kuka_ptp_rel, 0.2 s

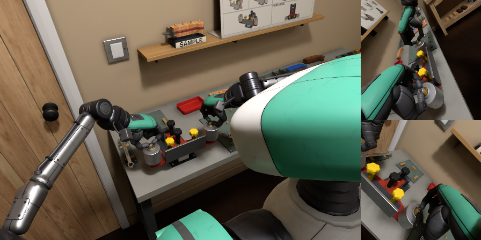R joints 123 53 -103 128 66 -67 69, 474 -91 133, 9 2 -100, 97 23 9, 2, tips 19 35 106, 18 58 109, 6 45 64, -10 43 57, -22 41 52. L joints 99 61 -80 106 116 -65 -36, 479 132 133, 2 -7 -100, -20 98 -8, 1, tips 17 -35 106, 20 -58 108, 7 -44 68, -10 -41 61, -22 -40 55. Torso joints 221. Base. Camera -24 263 627, 71 -34 -62, -46 -88 -5

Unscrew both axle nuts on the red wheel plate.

R: PTP_REL {A1 0.40, A2 2.78, A3 -0.97, A4 -1.45, A5 5.48, A6 7.95, A7 -14.75}
R: GRIP(0.0)
R: SET_thumb({thumb_x -0.2, thumb_y 0.1, thumb_z -1.0})
R: SET_index({index_x -0.1, index_y -0.9, index_z -1.0})
L: PTP_REL {A1 1.27, A2 2.90, A3 -1.30, A4 5.29, A5 -7.25, A6 4.87, A7 13.96}
L: GRIP(0.1)
L: SET_thumb({thumb_x 0.6, thumb_y -1.0, thumb_z -1.1})
L: SET_index({index_x 0.0, index_y 1.3, index_z -1.0})
L: SET_little({little_x -0.2, little_y -1.0, little_z -0.9})
